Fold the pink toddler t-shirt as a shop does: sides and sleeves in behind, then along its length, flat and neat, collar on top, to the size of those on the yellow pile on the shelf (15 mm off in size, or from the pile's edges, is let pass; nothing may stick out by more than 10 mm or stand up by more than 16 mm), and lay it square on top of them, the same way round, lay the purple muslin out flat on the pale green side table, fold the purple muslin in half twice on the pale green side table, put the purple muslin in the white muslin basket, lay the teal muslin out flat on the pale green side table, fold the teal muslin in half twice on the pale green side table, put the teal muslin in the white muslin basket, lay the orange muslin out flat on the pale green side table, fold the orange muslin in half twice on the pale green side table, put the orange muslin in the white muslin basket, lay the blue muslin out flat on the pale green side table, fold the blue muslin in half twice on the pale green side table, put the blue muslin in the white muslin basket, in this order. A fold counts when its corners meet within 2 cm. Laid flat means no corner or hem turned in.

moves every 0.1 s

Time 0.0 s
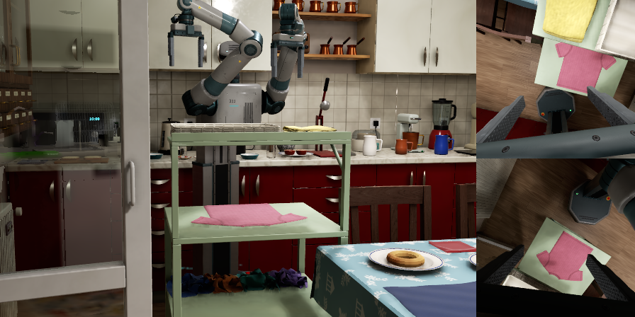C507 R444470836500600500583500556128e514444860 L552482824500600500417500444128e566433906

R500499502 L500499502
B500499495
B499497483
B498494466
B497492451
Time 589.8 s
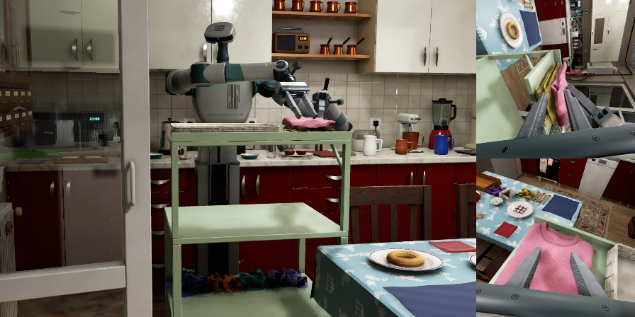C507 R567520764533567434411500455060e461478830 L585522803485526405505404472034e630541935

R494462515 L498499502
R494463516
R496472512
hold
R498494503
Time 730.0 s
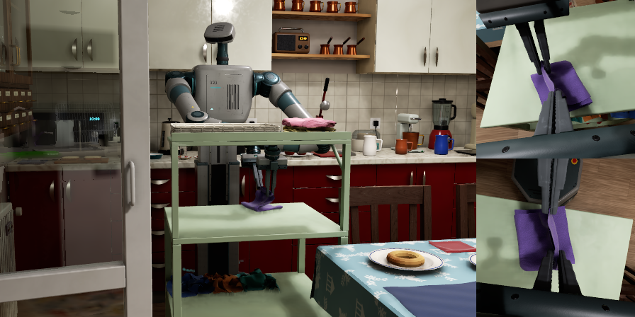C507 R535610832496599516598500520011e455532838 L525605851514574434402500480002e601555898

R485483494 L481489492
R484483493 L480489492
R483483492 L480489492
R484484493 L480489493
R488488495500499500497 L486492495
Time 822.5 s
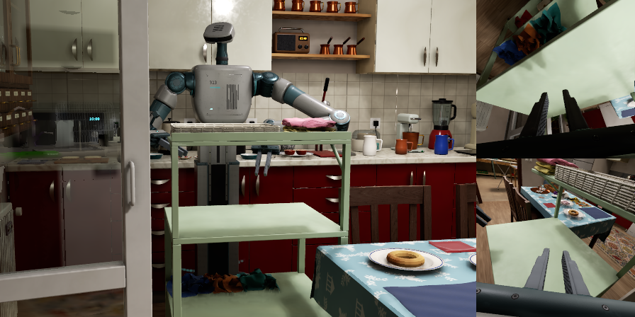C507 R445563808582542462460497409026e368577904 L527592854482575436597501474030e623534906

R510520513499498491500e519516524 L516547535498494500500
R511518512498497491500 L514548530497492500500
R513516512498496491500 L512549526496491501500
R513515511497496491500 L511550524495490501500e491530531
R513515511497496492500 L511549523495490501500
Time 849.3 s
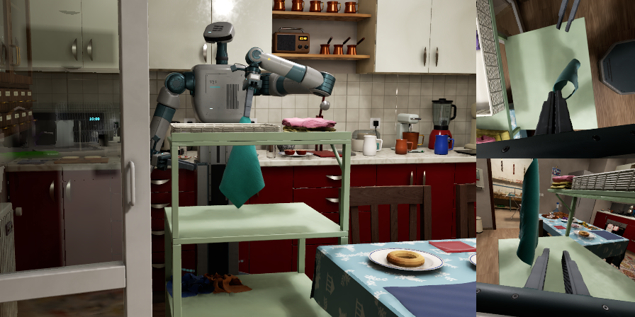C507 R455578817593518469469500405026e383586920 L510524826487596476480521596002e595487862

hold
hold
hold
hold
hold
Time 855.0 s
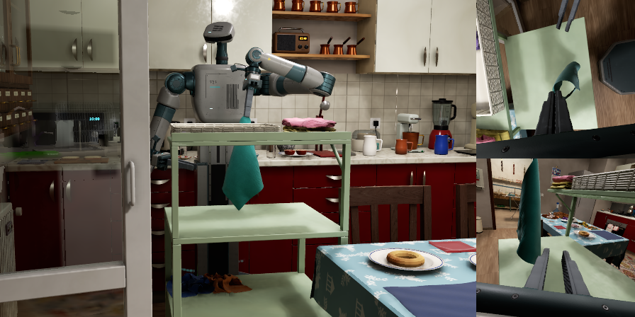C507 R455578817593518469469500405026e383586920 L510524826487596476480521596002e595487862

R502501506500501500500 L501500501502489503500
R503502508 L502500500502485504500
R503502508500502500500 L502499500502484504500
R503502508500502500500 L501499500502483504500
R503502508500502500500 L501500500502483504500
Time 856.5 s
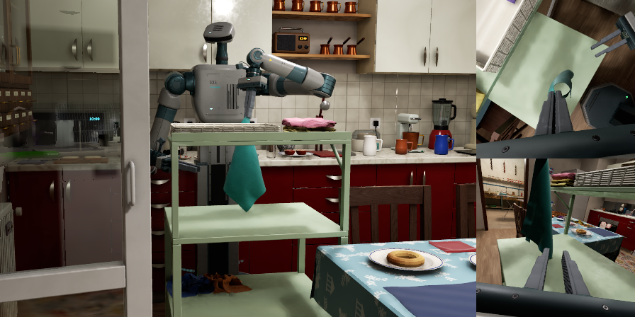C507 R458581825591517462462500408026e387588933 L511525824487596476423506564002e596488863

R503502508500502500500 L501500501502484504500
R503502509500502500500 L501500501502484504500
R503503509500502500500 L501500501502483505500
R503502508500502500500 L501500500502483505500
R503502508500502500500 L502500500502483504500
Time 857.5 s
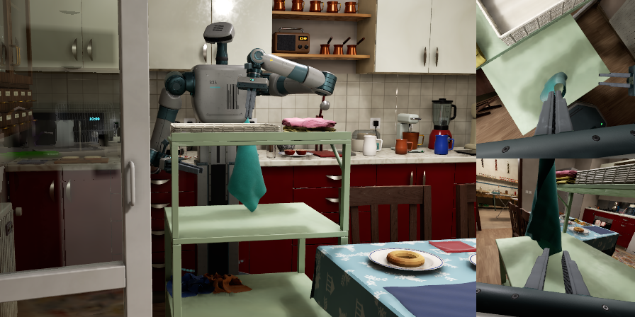C507 R460584830589518457456500410026e391589942 L512525823488596475403493521002e597487863

R504502509500502500500 L501500500501484505500
R504501508 L501500500501484505500
R504501508500502500500 L501499500501483505500
R504502508 L501499500502483504500
R504502508499502500500 L501499500502483504500
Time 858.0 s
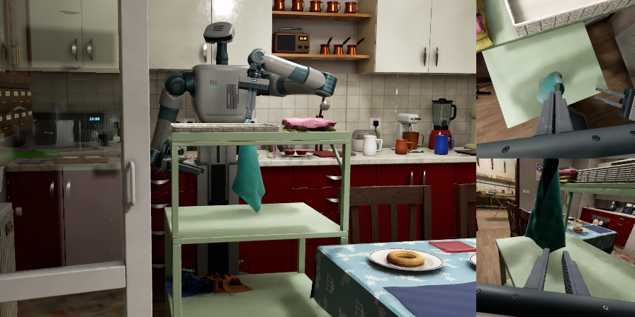C507 R462585833587518455454501411026e393589947 L512525823487596474401486498002e597488863

R504502508499502500500 L501500500502483504500
R503502509 L501500500502483505500
R503502509500502500500 L501500501502484505500
R504501509 L501499501502484505500
R504501508500502500500 L501499501502484504500
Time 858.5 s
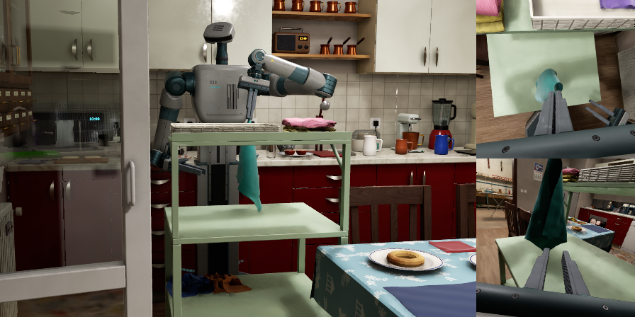C507 R463586837586517452452500412026e395588952 L512526822487596474405480475002e597489863

R504502508500502500500 L501499500502483504500
R504502508 L501500500502483504500
R504502509500502500500 L501500500502483504500
R504501509e511500511 L501500500502484504500
R504502509500502500500e511500511 L501500500502484505500
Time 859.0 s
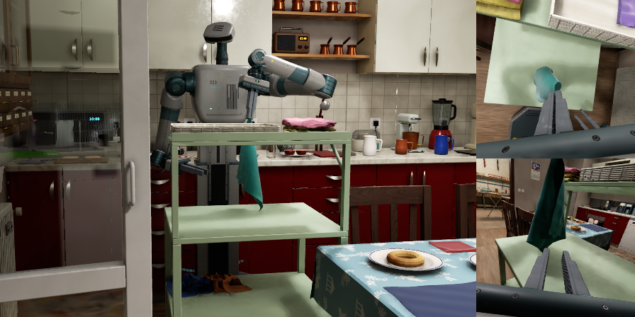C507 R465587839585517450449500414026e398588957 L513526822488596474415476453002e597490863

R504502508 L501499500501483505500
R503502508500502500500 L501499500501483505500
R504501508 L500499500501483504500
R503502509500502499500 L500499500502484504500
R504502509500502500500 L500500500502484504500
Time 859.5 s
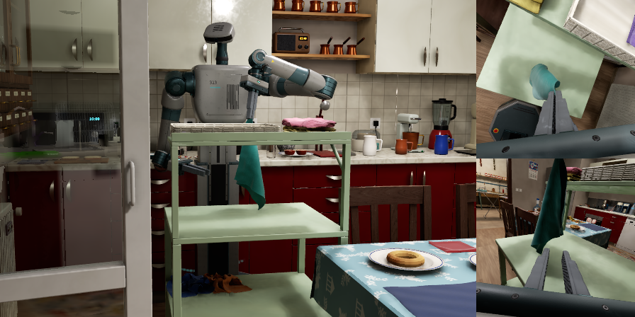C507 R466588842584517448447500415026e401587961 L513526822487596473430473434002e597491863

R503502509500502500500 L501500500502483504500
R504501508 L501500500502484504500
R503501506500501500500 L501499501501488503500
hold
hold
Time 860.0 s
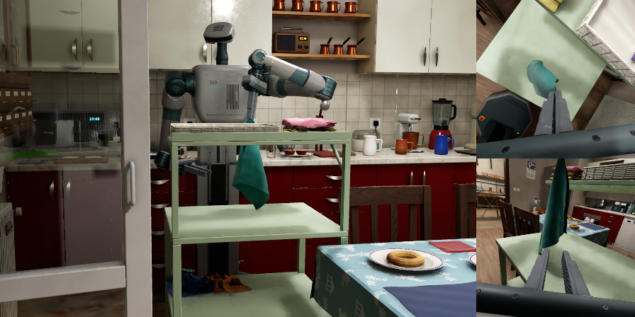C507 R467589845583517447446500416026e404587965 L513526821488596473445471422002e597492863

hold
hold
hold
hold
hold
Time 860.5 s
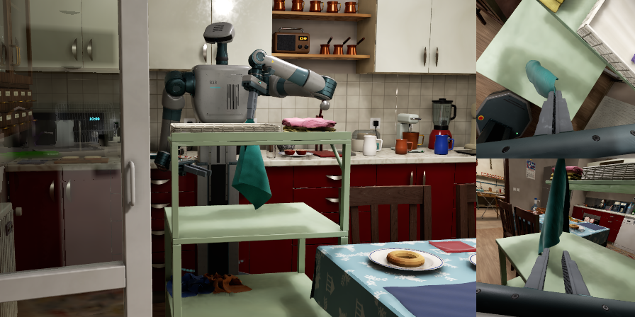C507 R467589845583517446446500416026e404587965 L513526821488596473445471422002e597492863

hold
hold
hold
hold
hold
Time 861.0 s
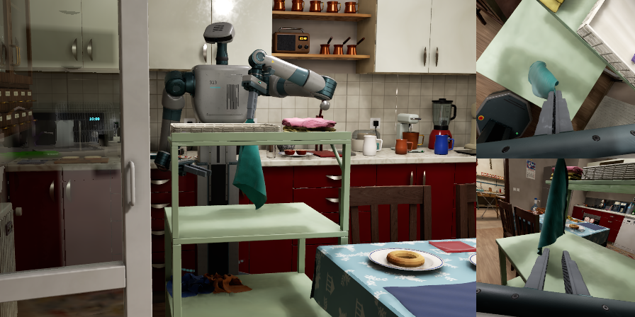C507 R467589845583517446446500416026e404587965 L513526821488596473445471422002e597492863

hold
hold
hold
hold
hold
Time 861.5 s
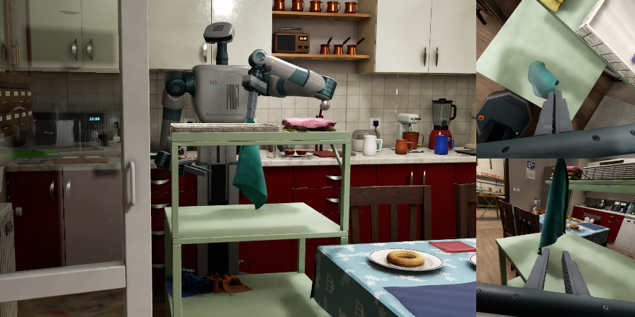C507 R467589845583517446446500416026e404587965 L513526821488596473445471422002e597492863

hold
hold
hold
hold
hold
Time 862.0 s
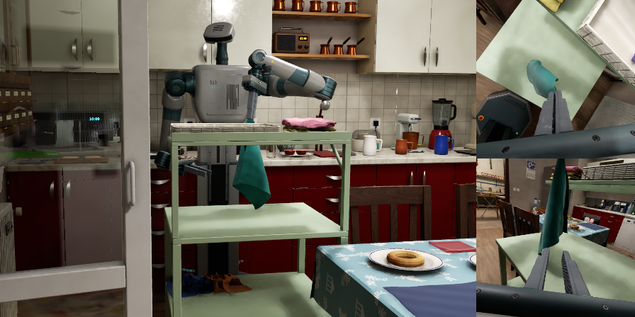C507 R467589845583517446446500416026e404587965 L513526821488596473445471422002e597492863

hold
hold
R503498488499495500497
R507497474499491499500
R509497462499487499500
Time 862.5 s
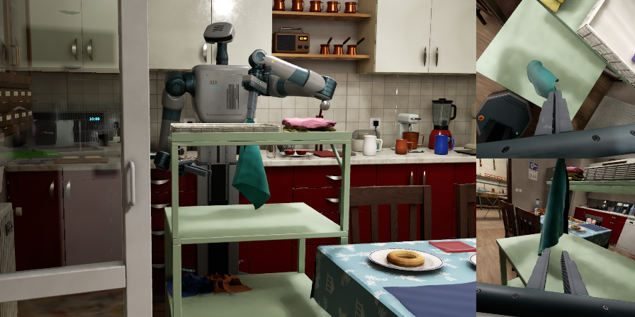C507 R468589842585517450449500414023e402588960 L513526822488596473445471422002e597492863

R510498458500485499500e484512423
R510497458500485500500
R512496459499485500500
R520497464499487500500
R530498468499488500500
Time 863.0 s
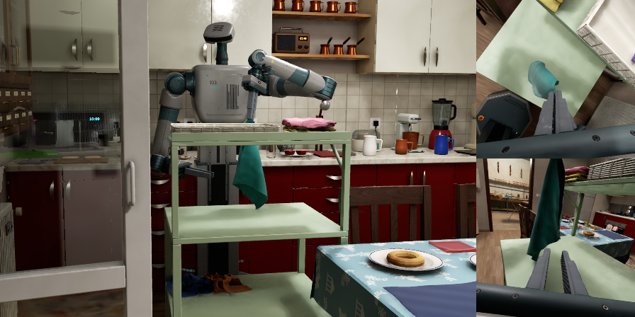C507 R473588825593515468467500405023e397591930 L513526821488596473445471422002e597492863

R538499472500489500500
R541499473500489500500
R541499473500490501500e524496445
R539499475500491501500
R528499482500493501500
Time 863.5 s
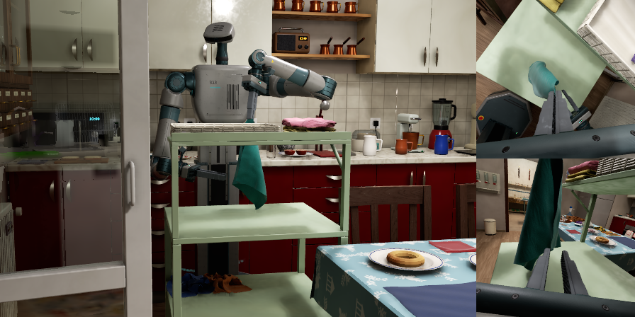C507 R489588813597515482482500402023e404590907 L513526821488596473445471422002e597492863

hold
hold
R501499501
hold
hold
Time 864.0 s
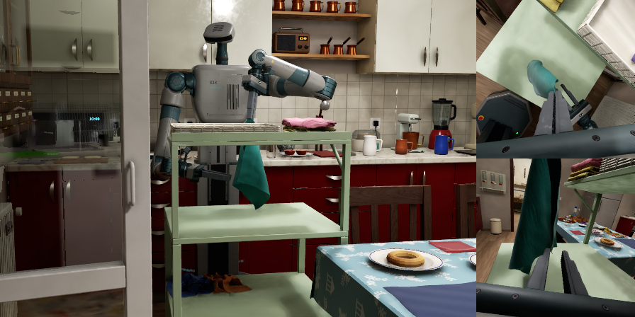C507 R493588811598516486486500401023e406589902 L513526821488596473445471422002e597492863

hold
hold
hold
hold
R505499500500499500497
R510500499500497500500
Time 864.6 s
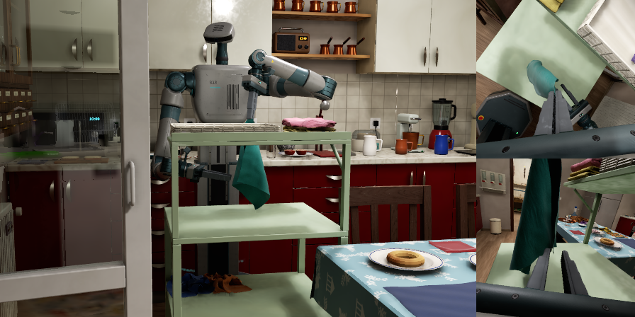C507 R493588811598516486486500401020e406589902 L513526821488596473445471422002e597492863

R514501499500496500500
R515502499500495500500
R515502499500495500500
R516501498500495500500
R517501498
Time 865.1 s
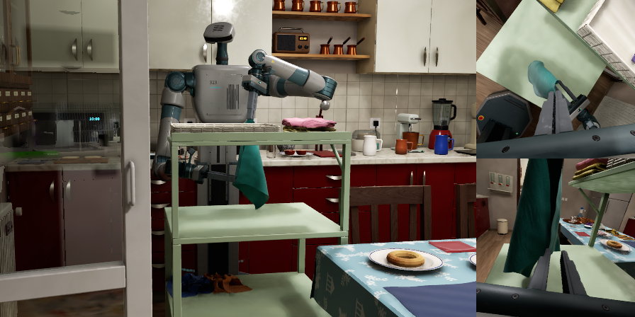C507 R499589810599515492492500400020e409588897 L513526821488596473445471422002e597492863

R518500498
R519501499
R519501499
R514500500
hold
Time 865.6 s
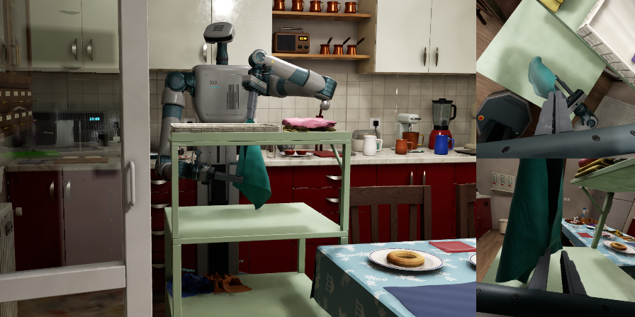C507 R506590809599515494494500400020e414588894 L513526821488596473445471422002e597492863

hold
R500499501
hold
hold
hold
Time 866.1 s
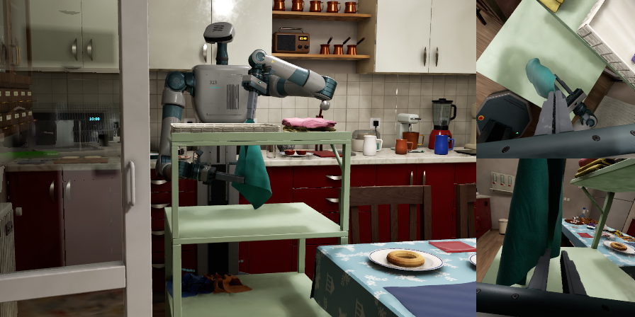C507 R507590809599516494494500400020e414588894 L513526821488596473445471422002e597492863

hold
hold
hold
R494499503500500500508
R488500505e496500503
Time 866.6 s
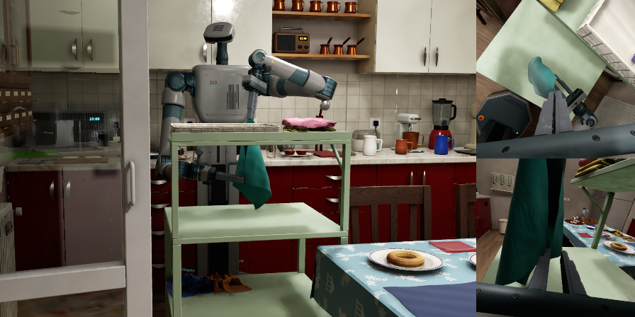C507 R507590809599516494494500400020e414588894 L513526821488596473445471422002e597492863

R483500506e493501504
R482500506
R482500506
R483500507500499500500
R488500505
